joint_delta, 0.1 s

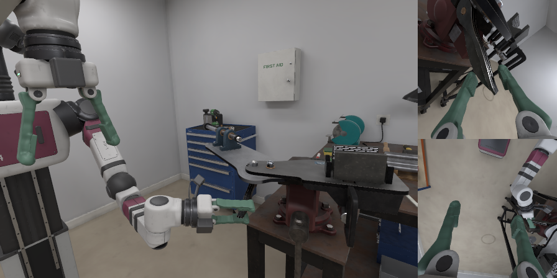R joints 110 4 12 -156 115 -156, 528 27 1306, 0 0 -100, 0 100 0, 100. L joints 35 2 52 -80 -55 -28, 640 329 1078, 68 73 -13, 43 -25 87, 43. Torso joints 882. Camera 887 -69 1374, -65 73 -22, 76 65 -6

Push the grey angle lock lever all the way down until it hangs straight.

R495500511500506503500 L503499495498494504469
